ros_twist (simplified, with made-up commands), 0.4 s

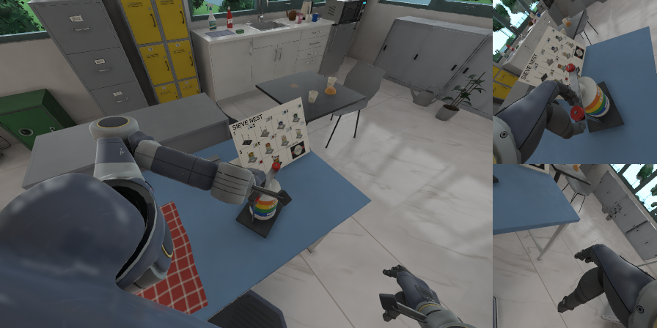R 353 -267 902, 0 0 -100, 100 0 0, 96, tips 15 -12 123, 21 102 125, 4 107 125, -12 107 122, -28 105 102. L 377 166 1023, 0 -2 -100, -99 -15 0, 42, tips 15 -18 124, 23 -75 126, 7 -76 126, -10 -40 66, -22 -39 60. Base. Head 30 48. Camera 100 40 1511, 58 33 -75, 50 -87 0

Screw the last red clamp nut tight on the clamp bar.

right_twist: {linear: {x: 0.001, y: -0.001, z: -0.001}, angular: {x: 0.00, y: 0.00, z: 0.00}}
right_gripper: {position: 0.096}
right_thumb: {thumb_x: 0.000, thumb_y: 0.000, thumb_z: 0.000}
right_index: {index_x: 0.000, index_y: 0.000, index_z: 0.000}
right_middle: {middle_x: 0.000, middle_y: 0.000, middle_z: 0.000}
right_ring: {ring_x: 0.000, ring_y: 0.000, ring_z: 0.000}
right_little: {little_x: 0.000, little_y: 0.000, little_z: 0.000}
left_twist: {linear: {x: 0.004, y: 0.002, z: 0.000}, angular: {x: 0.00, y: 0.01, z: 1.69}}
left_gripper: {position: 0.042}
left_thumb: {thumb_x: 0.000, thumb_y: 0.000, thumb_z: 0.000}
left_index: {index_x: 0.000, index_y: 0.000, index_z: 0.000}
left_middle: {middle_x: 0.000, middle_y: 0.000, middle_z: 0.000}
left_ring: {ring_x: 0.000, ring_y: 0.000, ring_z: 0.000}
left_little: {little_x: 0.000, little_y: 0.000, little_z: 0.000}
cmd_vel: {linear: {x: 0.000, y: 0.000}, angular: {z: 0.000}}
head: {pan: 0.00, tilt: 0.00}
